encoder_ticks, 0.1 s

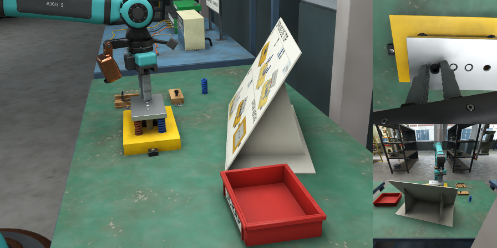R joints 22 -5 105 0 79 167, 565 -205 99, 0 0 -100, -16 -99 0, 19. Camera 99 -1221 465, 46 80 -38, 85 -52 -6
2299,1991,3245,2046,2952,3950,19

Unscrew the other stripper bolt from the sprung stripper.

2300,1991,3245,2047,2952,3747,0
